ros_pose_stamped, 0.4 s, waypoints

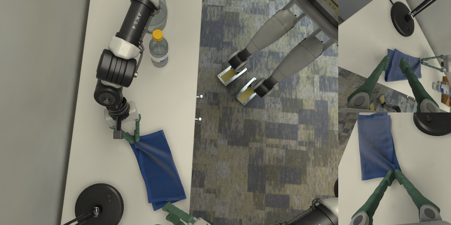R 821 -106 22, 22 50 -84, 92 -40 0, 3. L 881 165 64, 32 -65 -69, -33 -76 57, 32. Camera 741 -12 859, -9 -10 -99, -76 65 1
right_pose: {position: {x: 0.8212, y: -0.1057, z: 0.0224}, orientation: {x: -0.801, y: -0.527, z: -0.238, w: 0.155}}
right_gripper: {position: 0.0031}
left_pose: {position: {x: 0.8812, y: 0.1648, z: 0.0637}, orientation: {x: 0.913, y: -0.102, z: 0.213, w: 0.333}}
left_gripper: {position: 0.0321}

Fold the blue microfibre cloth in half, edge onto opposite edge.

right_pose: {position: {x: 0.8212, y: -0.1059, z: 0.0219}, orientation: {x: -0.801, y: -0.526, z: -0.238, w: 0.155}}
right_gripper: {position: 0.0059}
left_pose: {position: {x: 0.8996, y: 0.1444, z: 0.0704}, orientation: {x: 0.936, y: -0.145, z: 0.251, w: 0.201}}
